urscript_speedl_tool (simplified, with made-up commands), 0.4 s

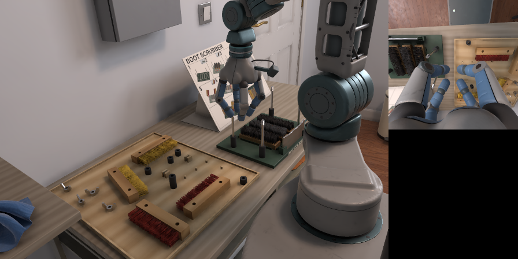R 96 391 819, -3 100 1, -100 -3 -6, 30, tips 0 -24 158, 25 0 158, 0 25 157, -25 0 157. Base. Camera 584, -4 47 88, 100 8 0

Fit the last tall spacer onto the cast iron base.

speedl(in_tool([0.074, 0.216, 0.015, 0.04, 0.01, -0.02]), a=5)
rq_move(207)
set_thumb([0.000, 0.000, 0.000])
set_index([0.000, 0.000, 0.000])
set_middle([0.000, 0.000, 0.000])
set_ring([0.000, 0.000, 0.000])
set_base([0.000, 0.000, 0.000])
